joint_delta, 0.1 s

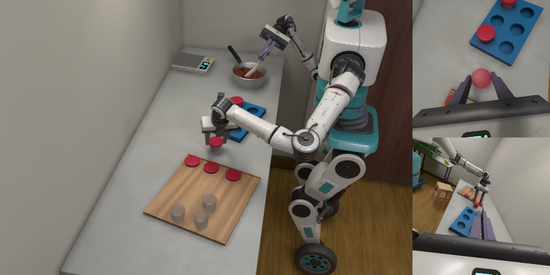R joints 9 10 13 130 -93 95 116, 382 -80 224, 23 95 -23, 91 -12 40, 3. L joints 37 64 -35 97 -92 79 -46, 480 324 51, 17 -39 -91, -92 -40 0, 58. Torso joints 360. Base. Camera 186 1555 1091, 20 -75 -63, -96 -27 1

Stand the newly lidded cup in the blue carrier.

R500500500500500500500497 L503501501502502504502498 B500500500
